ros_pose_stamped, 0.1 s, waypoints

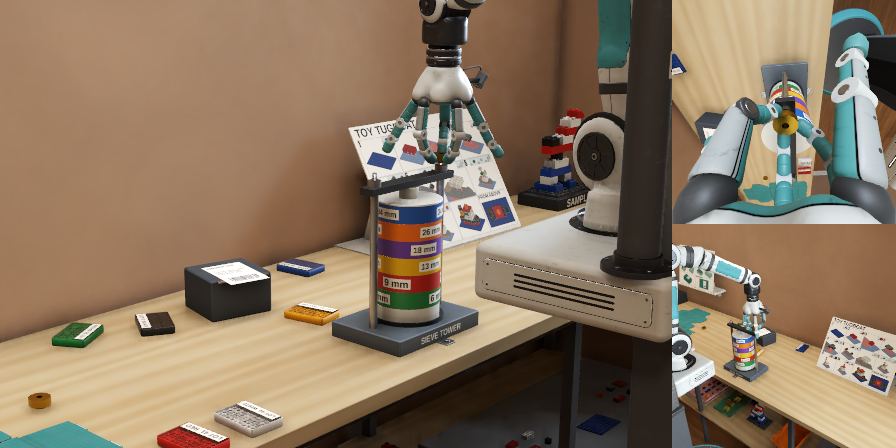R 450 -94 295, 0 0 -100, -51 86 0, 25, tips 0 -17 146, 94 -31 144, 13 18 146, -13 18 147, -96 -31 142. Base. Camera -659 1411 646, 65 -72 -25, -74 -67 0
pose: {position: {x: 0.4496, y: -0.0941, z: 0.2949}, orientation: {x: -0.265, y: 0.964, z: 0.001, w: 0.001}}
gripper: {position: 0.0254}
thumb: {thumb_x: 0.0000, thumb_y: -0.0171, thumb_z: 0.1462}
index: {index_x: 0.0943, index_y: -0.0307, index_z: 0.1436}
middle: {middle_x: 0.0132, middle_y: 0.0182, middle_z: 0.1462}
ring: {ring_x: -0.0133, ring_y: 0.0181, ring_z: 0.1466}
little: {little_x: -0.0961, little_y: -0.0311, little_z: 0.1424}
base: {forward: 0.0000, left: 0.0000, turn_left: 0.000}

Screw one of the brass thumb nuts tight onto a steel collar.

pose: {position: {x: 0.4483, y: -0.0949, z: 0.2935}, orientation: {x: -0.140, y: 0.990, z: 0.001, w: 0.001}}
gripper: {position: 0.0113}
thumb: {thumb_x: 0.0000, thumb_y: -0.0016, thumb_z: 0.1372}
index: {index_x: 0.0989, index_y: -0.0322, index_z: 0.1400}
middle: {middle_x: 0.0026, middle_y: 0.0072, middle_z: 0.1395}
ring: {ring_x: -0.0038, ring_y: 0.0057, ring_z: 0.1390}
little: {little_x: -0.0959, little_y: -0.0310, little_z: 0.1425}
base: {forward: 0.0010, left: -0.0005, turn_left: -0.001}
